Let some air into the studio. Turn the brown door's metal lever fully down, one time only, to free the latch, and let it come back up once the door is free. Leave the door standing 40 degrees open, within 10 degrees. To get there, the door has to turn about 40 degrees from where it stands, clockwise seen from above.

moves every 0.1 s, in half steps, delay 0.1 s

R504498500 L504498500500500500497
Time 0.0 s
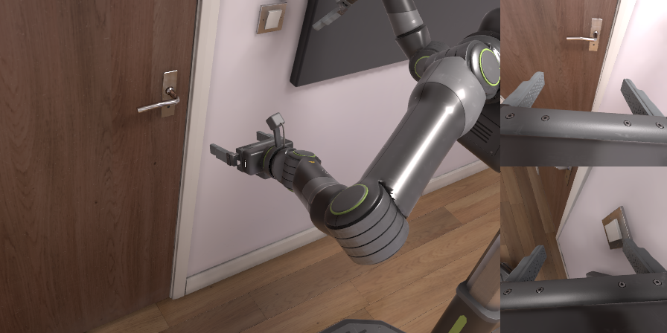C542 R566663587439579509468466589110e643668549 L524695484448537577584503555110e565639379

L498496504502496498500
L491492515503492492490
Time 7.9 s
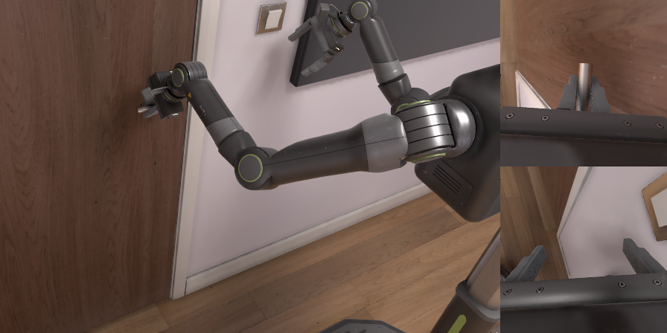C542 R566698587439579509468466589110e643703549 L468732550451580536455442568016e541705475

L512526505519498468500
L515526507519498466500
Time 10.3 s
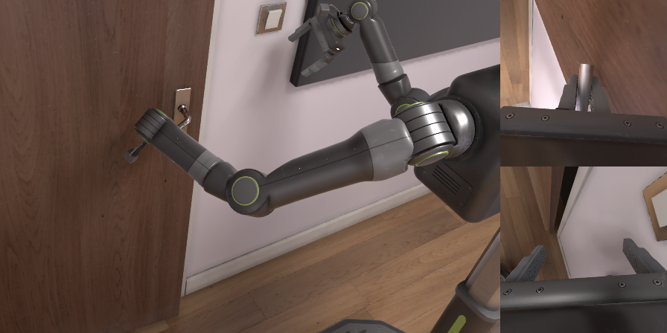C542 R566698587439579508468466589110e643704549 L484744535509574566432456559016e536704454

L511482427484514526500
L511480423486518525500
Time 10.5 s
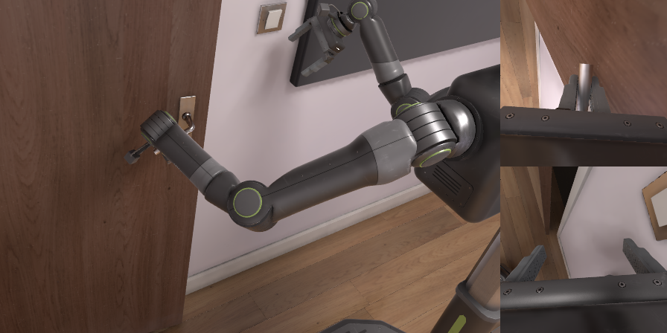C542 R566698587439579508468466589110e643703549 L485742527504578562440452564015e537703445

L512476413488522523500
L513474406488524521500
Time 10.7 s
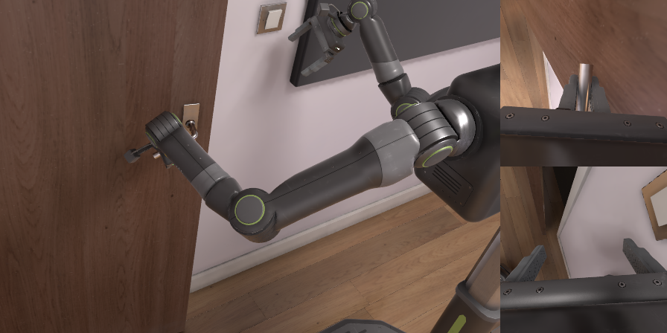C542 R566698587439579508468466589110e643703549 L486740519499581559451449570016e537701436

L513474400490526517500
L515474396491528511500
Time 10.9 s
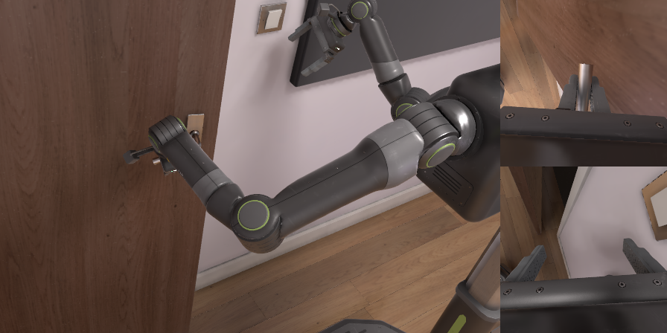C542 R566698587439579508468466589110e643703549 L487738509497583556463447577016e537695425

L514476394491530507500
L512478392490530501500
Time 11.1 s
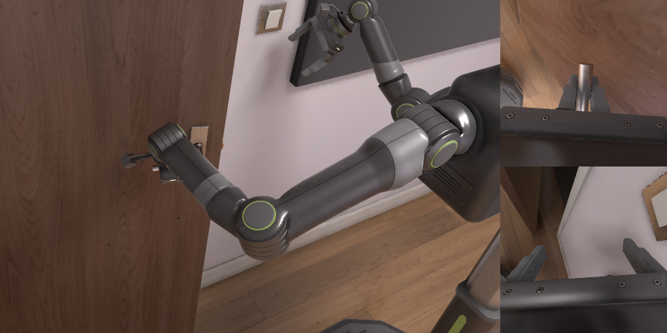C542 R566698587439579508468466589110e643703549 L488735498499584554476447582016e537687415

L510484391491530493500
L508488391491528487500
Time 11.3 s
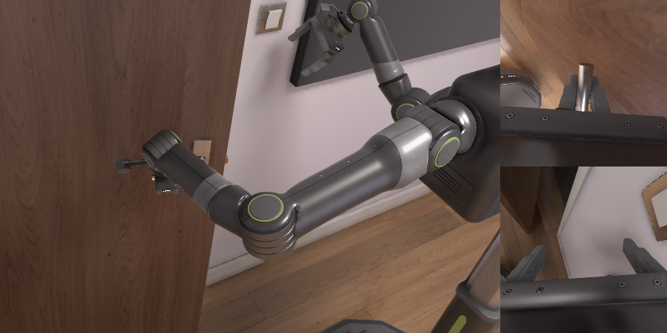C542 R566698587439579508468466589110e643703549 L490734487505586551487450585016e538676408

L504490393493524485500
L501494401492522483500
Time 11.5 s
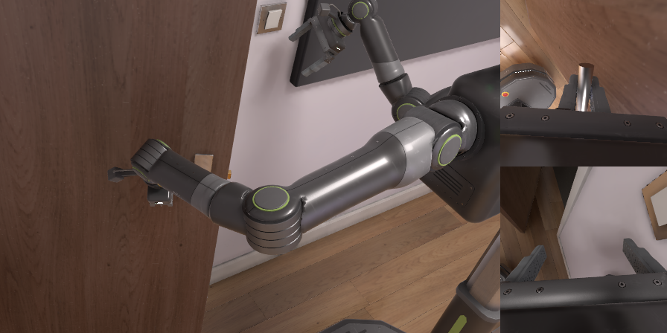C542 R566698587439579508468466589110e643703549 L490733475515586548495452588016e538669404

L496496414493518485500
L496496430495512488500
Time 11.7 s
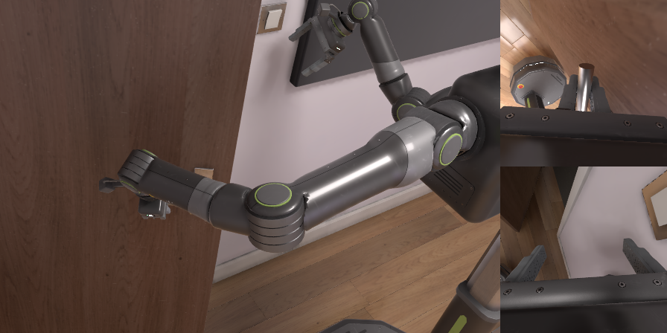C542 R566698587439579508468466589110e643703549 L491733465524586545501454589016e538666403

L493496450495508490500
L495496464495504492534
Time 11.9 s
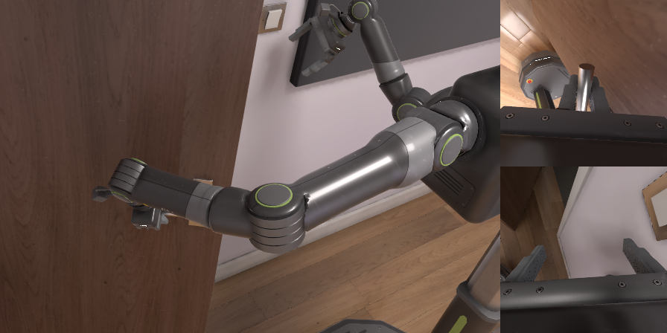C542 R566698587439579508468466588110e643703549 L490733458528586543504455589016e538666403

R500500500 L494496480
L495496488496498496500
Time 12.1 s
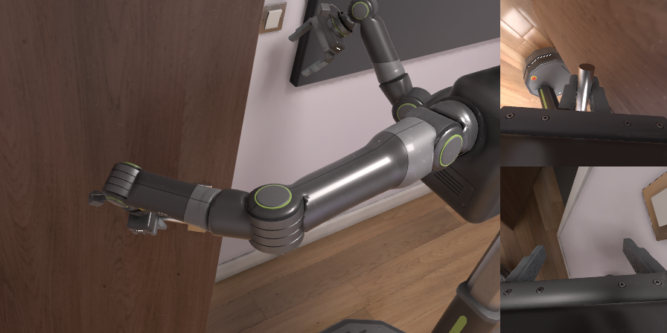C542 R566698587439579508468466589110e643703549 L490733455531586541506455589015e538667403

hold
hold
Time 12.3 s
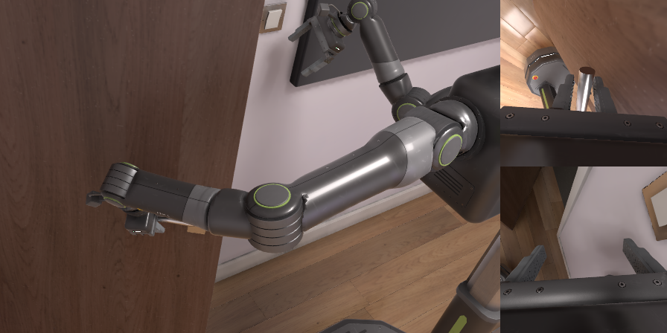C542 R565698587439579509468466589110e643703549 L489732455531586541505456590034e538667404

R506498497
R508496499 L508496497500500500500
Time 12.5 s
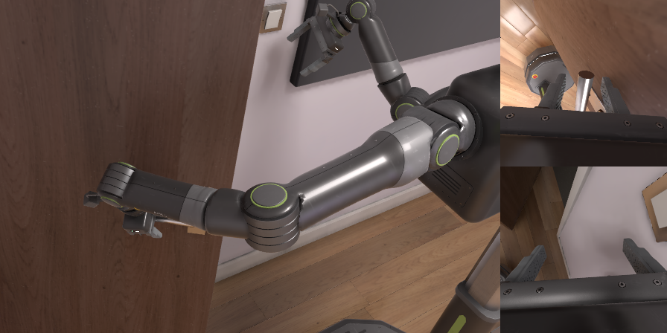C542 R565698587439579509468466589110e643703549 L488733454532586540504456590050e538667404

hold
R504498500
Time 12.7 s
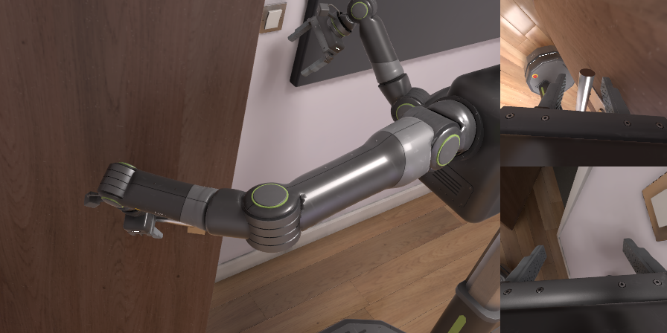C542 R566698587439579509468466588110e643703549 L489732454532586540504456590050e538667404

hold
hold
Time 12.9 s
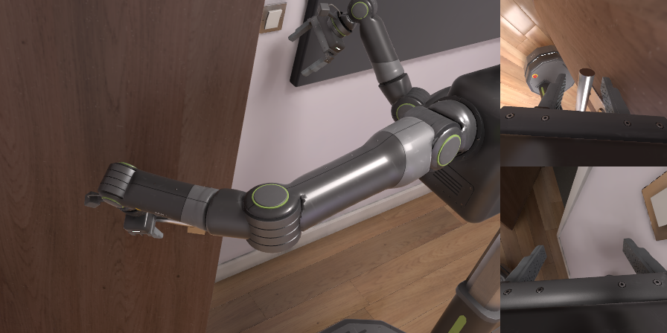C542 R566698587439579509468466589110e643703549 L489733454532586540504456590050e538667404

hold
L506496499
hold
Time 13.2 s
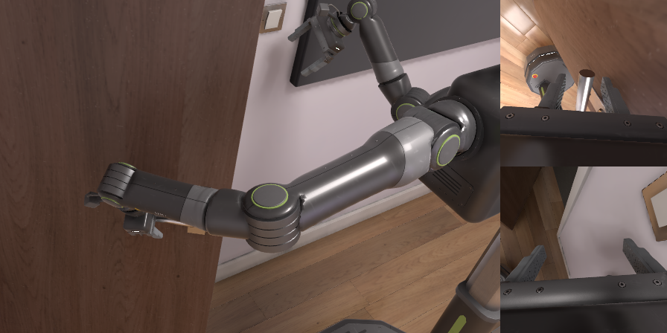C542 R565698587439579508468466589110e643703549 L489733454532586540504456590050e538668404

L501486492
L494468482
